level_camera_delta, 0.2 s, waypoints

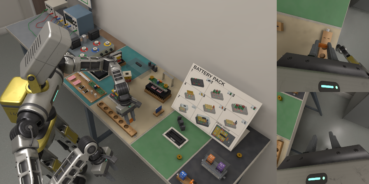R -101 1033 523, 42 90 -9, -21 0 -98, 40. L -36 1109 870, 19 96 -20, -73 0 -68, 28. Base. Camera 1186, 0 71 70, 100 -1 0

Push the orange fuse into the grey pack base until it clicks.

R500500500 L495481549500500500473 B500500500
